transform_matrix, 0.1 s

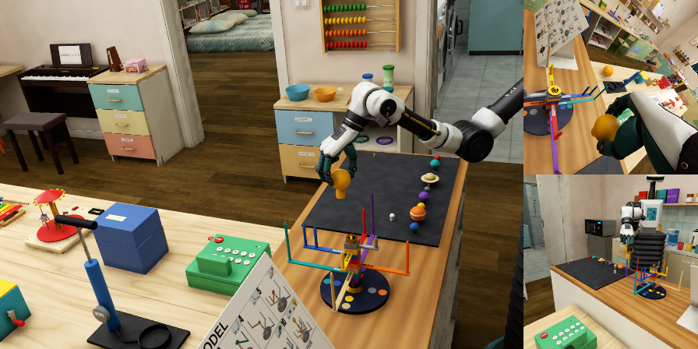R 647 -225 259, 0 0 -100, 100 5 0, 46, tips 16 12 125, 24 73 126, 7 73 126, -10 43 56, -22 42 51. Base. Camera 1083 838 894, -19 -87 -46, -95 27 -13
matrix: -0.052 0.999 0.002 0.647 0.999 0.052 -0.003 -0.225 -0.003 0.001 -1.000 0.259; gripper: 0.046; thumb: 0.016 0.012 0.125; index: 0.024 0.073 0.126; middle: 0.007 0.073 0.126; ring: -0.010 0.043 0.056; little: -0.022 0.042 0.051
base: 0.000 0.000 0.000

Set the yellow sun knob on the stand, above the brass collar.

matrix: -0.051 0.999 0.003 0.646 0.999 0.051 -0.001 -0.226 -0.001 0.003 -1.000 0.259; gripper: 0.032; thumb: 0.018 0.036 0.120; index: 0.023 0.061 0.123; middle: 0.006 0.060 0.122; ring: -0.011 0.042 0.056
base: 0.010 0.019 0.082
